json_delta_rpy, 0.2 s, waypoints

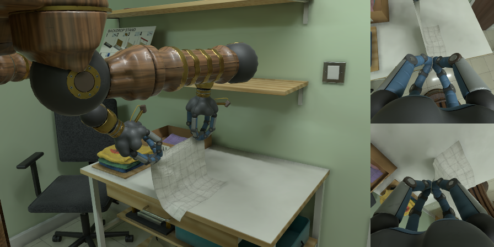R 816 13 191, 0 13 -99, -99 -10 -1, 3, tips 0 -13 176, 9 0 175, 1 10 175, -11 -3 175. L 547 16 196, 70 -22 -68, 30 -77 56, 3, tips 0 13 176, 11 1 175, 2 -9 175, -10 3 174. Base. Camera -221 -721 617, 76 59 -28, 61 -79 -4

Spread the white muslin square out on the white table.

{"right": {"position": {"x": 0.1, "y": 15.3, "z": -12.0}, "rotation": {"roll": 1.4, "pitch": -0.1, "yaw": 1.5}, "grip": 0.00, "thumb": {"thumb_x": 0.0, "thumb_y": 17.1, "thumb_z": -11.4}, "index": {"index_x": -24.7, "index_y": -0.3, "index_z": -18.6}, "middle": {"middle_x": -0.8, "middle_y": -25.2, "middle_z": -18.5}, "ring": {"ring_x": 26.0, "ring_y": 3.3, "ring_z": -18.5}}, "left": {"position": {"x": 0.7, "y": 14.5, "z": -11.7}, "rotation": {"roll": 1.4, "pitch": -0.1, "yaw": 0.5}, "grip": 0.00, "thumb": {"thumb_x": 0.0, "thumb_y": -16.5, "thumb_z": -11.0}, "index": {"index_x": -25.7, "index_y": -0.4, "index_z": -18.1}, "middle": {"middle_x": -2.0, "middle_y": 25.1, "middle_z": -18.0}, "ring": {"ring_x": 24.4, "ring_y": -3.0, "ring_z": -17.7}}, "base": {"forward": -0.2, "left": -0.2, "turn_left": 0.0}}
